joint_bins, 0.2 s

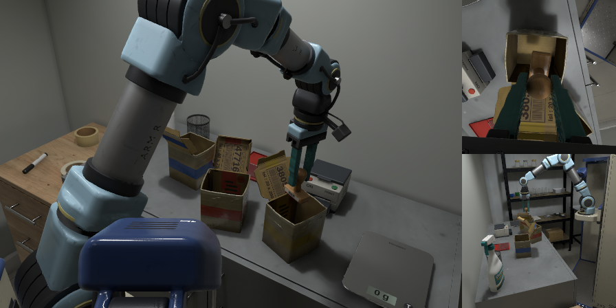R joints 67 25 9 98 -4 58 -77, 425 -583 204, 0 1 -100, -35 94 1, 30. Torso joints 685. Camera -226 -242 696, 82 -23 -52, -24 -97 4

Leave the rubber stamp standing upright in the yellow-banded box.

128 131 127 127 126 126 127 71 128
